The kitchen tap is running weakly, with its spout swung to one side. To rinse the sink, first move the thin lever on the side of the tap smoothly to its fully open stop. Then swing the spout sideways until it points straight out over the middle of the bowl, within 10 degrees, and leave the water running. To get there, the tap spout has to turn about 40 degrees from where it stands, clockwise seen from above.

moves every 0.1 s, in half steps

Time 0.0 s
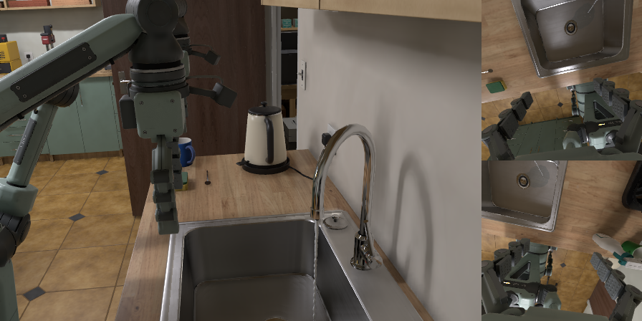C520 R476562377500600500509500400116e406541348 L466562478500600500509500400116e393541494

hold
L505504497500500498500
L513508495500502492491
L527516489501506484500e497506524
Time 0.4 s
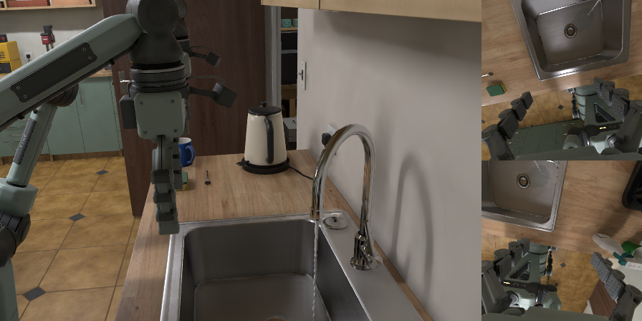C520 R476562377500600500509500400116e406541348 L468563477503600500508500400116e392541494

L543524482501510476484e500514539
L556530477500510469500e503518544
L556532475501510467477e505520546
L556532475501512467500e508526547
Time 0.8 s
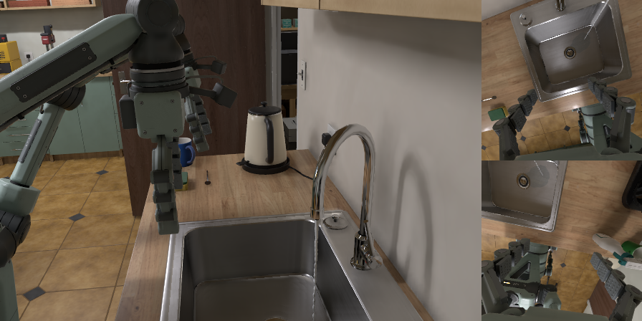C520 R476562377500600501509501400116e406541348 L478569473523597501501500400101e393545503

L556530475501512467485e512530548
L556532475498512469500e517534546
L556530475498512469491e518534543
L556530475501512467500
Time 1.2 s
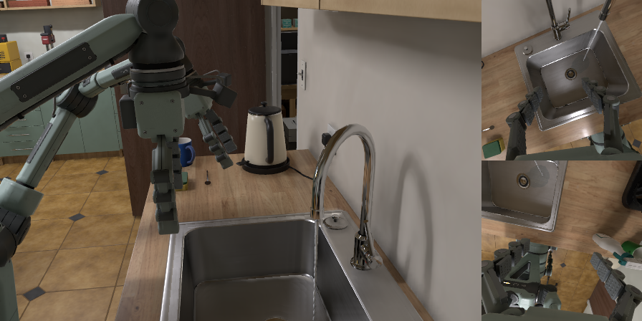C520 R476562377500600500509500400116e406541348 L493577466548587497491502400079e397551512

L556532475501510467491
L556532475499510467500
L556532477501512467491
L556532477501512467500
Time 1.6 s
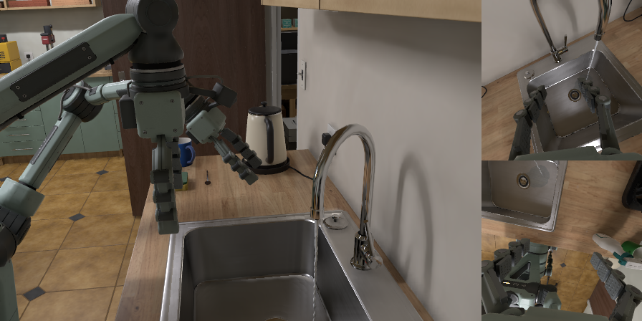C520 R476562377500600500509500400116e406541348 L505584461568573494484506402065e398555517

L556532475501512467490
L559534474500512469500e514514503
L563536474500510469490
L569538474500510469500
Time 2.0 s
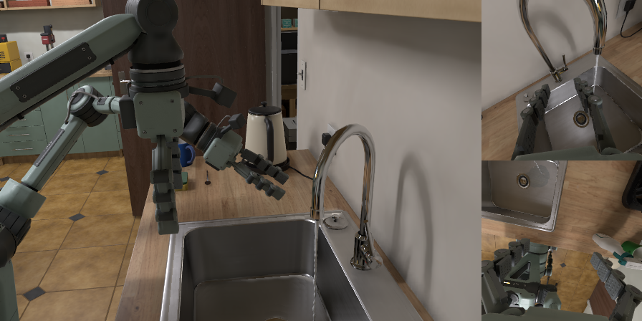C520 R476562377500600500509500400116e406541348 L519591455583555488478512403050e402559517

L575542473500510473500
L581544476500508480500
L585544477501506486500
L581542483500502490500e555528461
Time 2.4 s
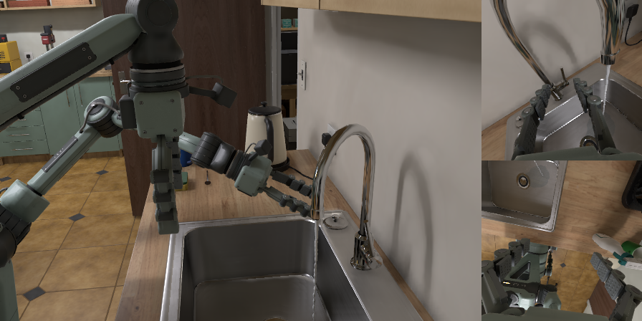C520 R476562377500600500509500400116e406541348 L537600450588544483474515404050e413565512

L572536487
L553526491500500498500
L536518495
L519510498
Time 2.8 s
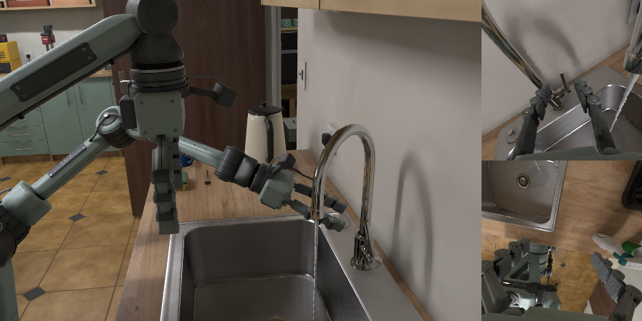C520 R476562377500600500509500400116e406541348 L547605448589543483474515405050e422570505

L506502499
hold
hold
L504502501500500500491
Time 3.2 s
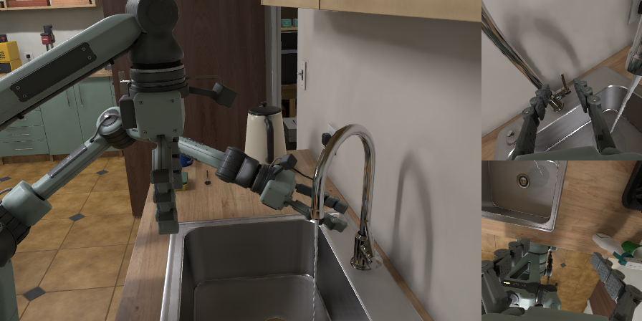C520 R476562377500600500509500400116e406541348 L547605448589542483475515405050e422570505

L517510495
L535518491502500500476
L547522490
L552524488500500498483
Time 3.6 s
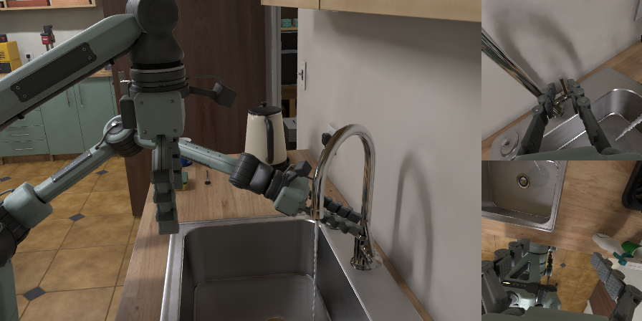C520 R476562377500600500509500400116e406541348 L556609446589543483474516405024e427574500

L540518492500500498500
L526512495
L511502498
hold
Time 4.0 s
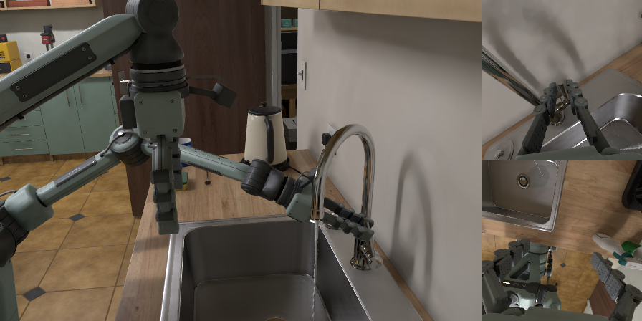C520 R476562377500600500509500400116e406541348 L560611445589542483474516405021e431579496

L500500500
L500500500500500500479
hold
L502500500
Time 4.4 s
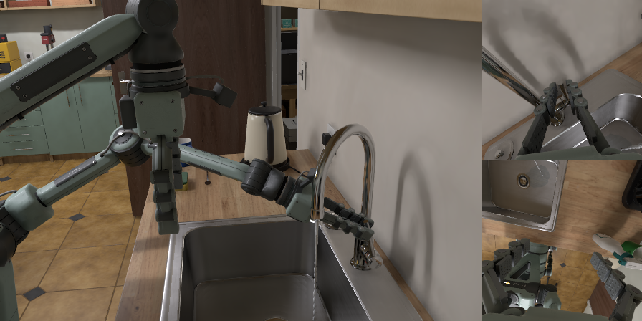C520 R476562377500600500509500400116e406541348 L560611445589542483474516405020e431579496

hold
hold
L502500502
hold
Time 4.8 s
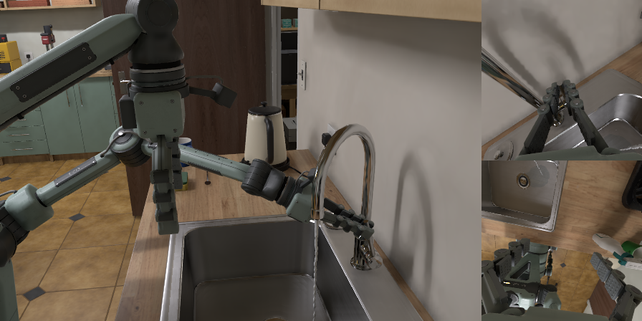C520 R476562377500600500509500400116e406541348 L561611444589542483474516405011e431579495

hold
L498502502502500498500
L491504502505502495500
L483506503510502492500
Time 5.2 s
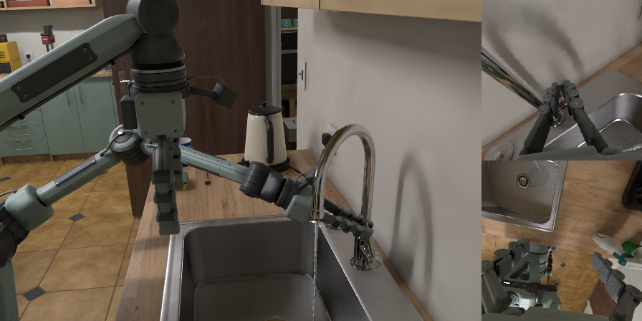C520 R476562377500600501509501400116e406541348 L560612444590539483474518405011e431578496

L475510501514504493500
L471512500516504493500e491498523
L473514500518502492500e493504523
L476516499518504492500
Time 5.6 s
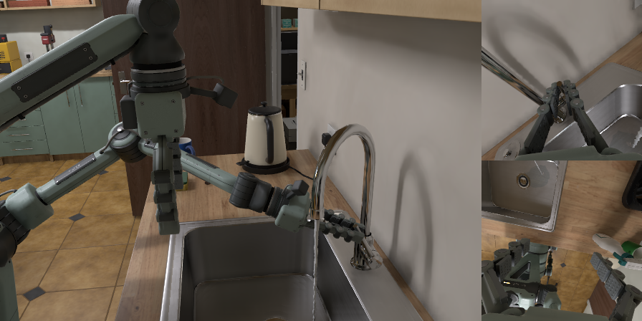C520 R476562377500600501509501400116e406541348 L555614444593534484473530408012e429578501

L476516499520506492500
L478518497520504492500
L482516498520504492500
L486514497517502495500
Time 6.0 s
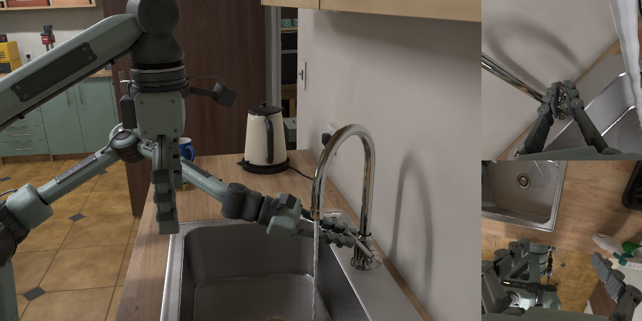C520 R476562377500600500509501400116e406541348 L552616444594529484473543414012e428580505

L491512496511502498500
L493510496
hold
L493510496504500501500
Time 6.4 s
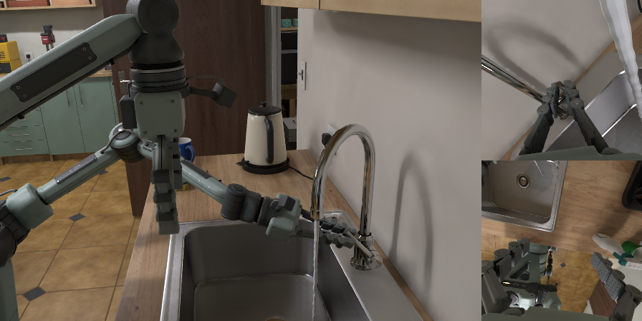C520 R476562377500600500509500400116e406541348 L552616444595529485473545415012e428580505

hold
L493510496504500501522
L495506497
L496504499
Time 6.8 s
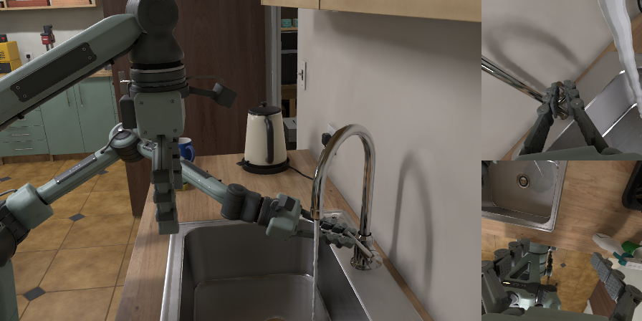C520 R476562377500600500509500400116e406541348 L552616444595529485472546416012e428580505

hold
hold
hold
hold
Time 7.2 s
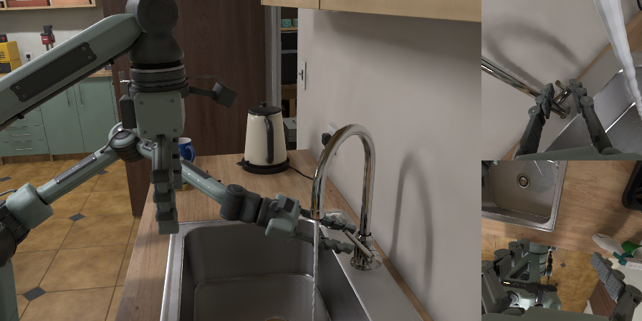C520 R476562377500600500509500400116e406541348 L551617444594529485472547416034e428579504

hold
hold
hold
L500498500498500500506
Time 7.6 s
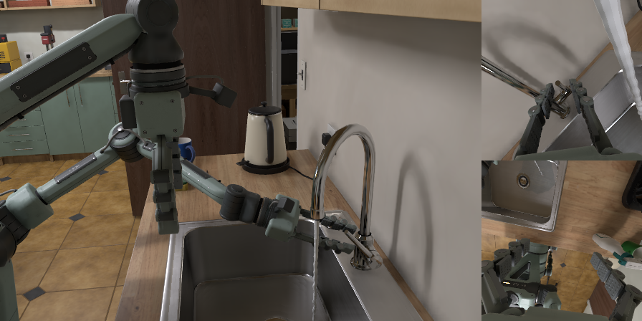C520 R476562377500600500509500400116e406541348 L551617444594529485472547416034e428579504

L489492502
L472484504498498500511
L447466507494496501500
L426452511490496500516
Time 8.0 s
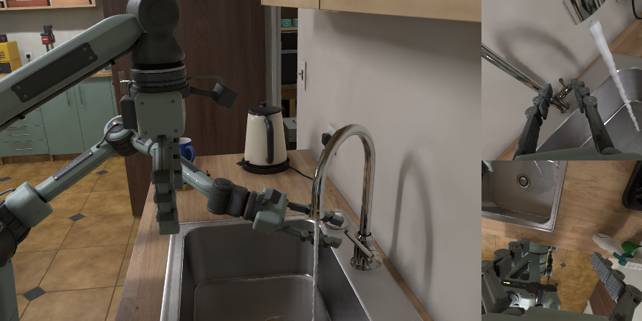C520 R476562377500600501509501400116e406541348 L545613445595529486474544414042e424577509

L419448514488496499500
L418448509488494499505
L421446496484492501500e454466525
L427446478477490501504
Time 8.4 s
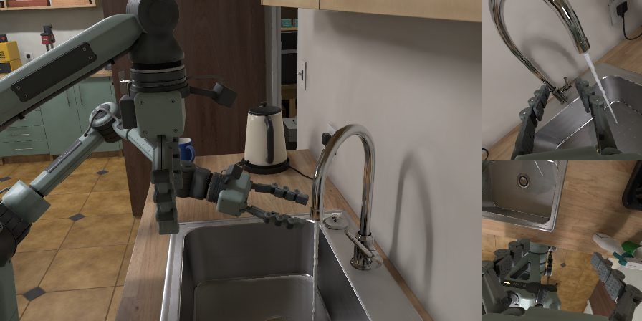C520 R476562377500600501509501400116e406541348 L524599446596526487479533408057e413570518

L441450461473488500500
L457456450469486500503
L469460444469486500500
L480462442469486500487
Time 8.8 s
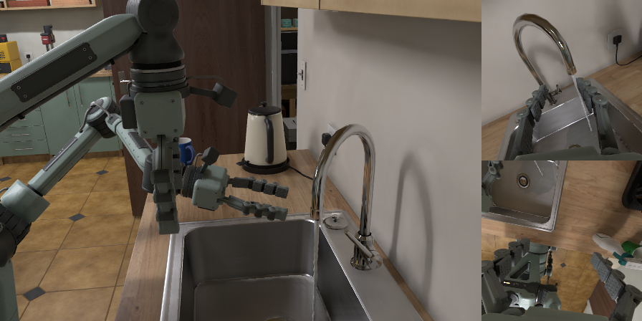C520 R476562377500600500509500400116e406541348 L515589435597524492489511401061e413566514

L519468451476488499500
L559478463484492501479
L570490478490496500500
L561494491496500499477
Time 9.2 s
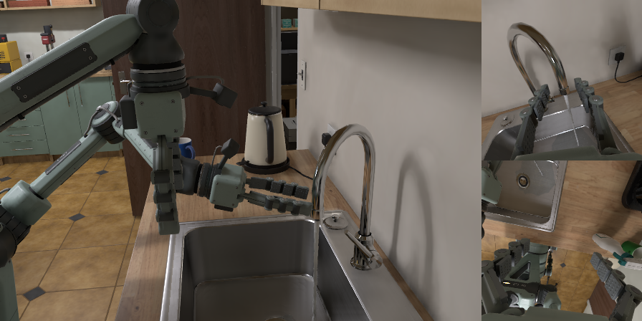C520 R476562377500600500509500400116e406541348 L526585427597523495495500400048e420566503

L542496497e512504480
L525498499
hold
L503502503
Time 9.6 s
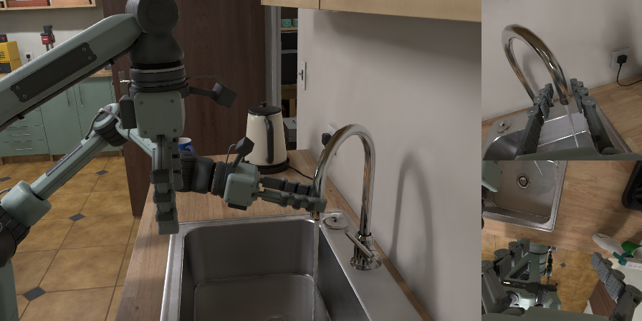C520 R476562377500600500509500400116e406541348 L531585427597523494494500400038e422567500

hold
L500500500500500498476
hold
L502500500
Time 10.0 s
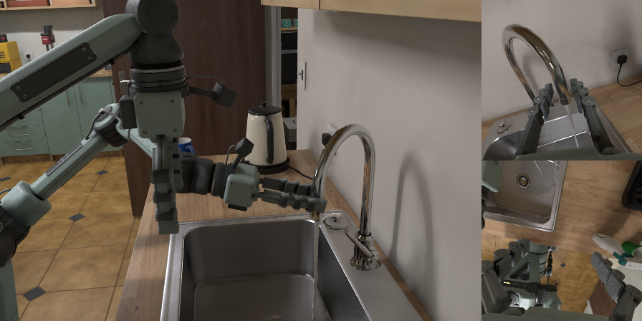C520 R476562377500600500509500400116e406541348 L531585427597522494494500400037e422567500

hold
hold
hold
hold
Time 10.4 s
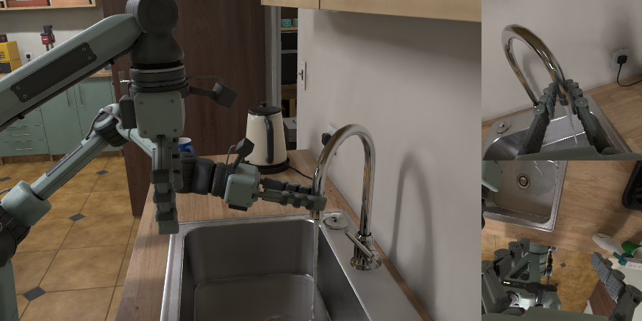C520 R476562377500600500509500400116e406541348 L531585427597522494494500400022e422567500

hold
hold
L500500502
L492500510500504500500
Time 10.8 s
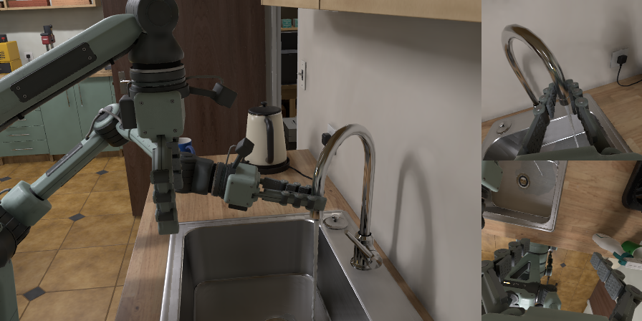C520 R476562377500600501509501400116e406541348 L531585427597522493493500400022e422567500

L483500521500506500500
L472500537500510500500
L465500550500514502500
L465500558500516502500
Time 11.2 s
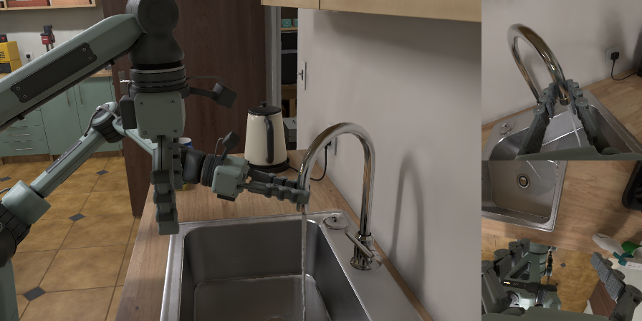C520 R476562377500600501509501400116e406541348 L524585436596522483482500402023e416569513

L469500561500516500500
L475500562500514500500
L478500563500514500500
L485500562500514500500e450514553
